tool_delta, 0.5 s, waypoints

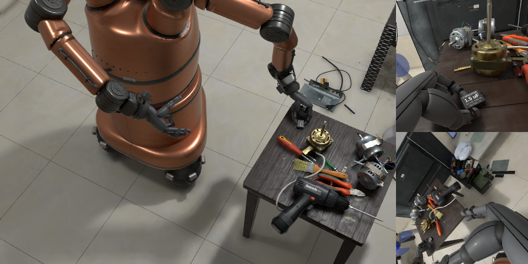R -70 1112 862, 84 21 50, 20 74 -64, 81, tips 12 -11 103, 20 89 104, 5 89 105, -8 34 55. L 349 1450 1084, -12 78 -62, -98 0 20, 13, tips 15 -21 104, 14 -56 105, 5 -38 52, -8 -36 46. Camera 1460, -2 81 58, 100 2 0

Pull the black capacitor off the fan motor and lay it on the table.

R500500500t500500500i500500500m500500500r500500500 L499501502500500500531t497520499i498478499m500502509r500502508
